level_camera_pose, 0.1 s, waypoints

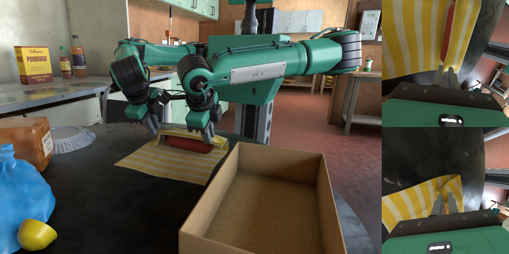R -114 238 726, 21 87 45, 36 -50 78, 14. L 52 236 644, 21 87 45, 37 -50 78, 14. Base. Camera 303, 0 31 95, 100 0 0
R472559431521587545536450578014 L513559411521587545537450578014 B500500500

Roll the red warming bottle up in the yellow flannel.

R470559429521587545537450579014 L512559409521587545538451578014 B499500500
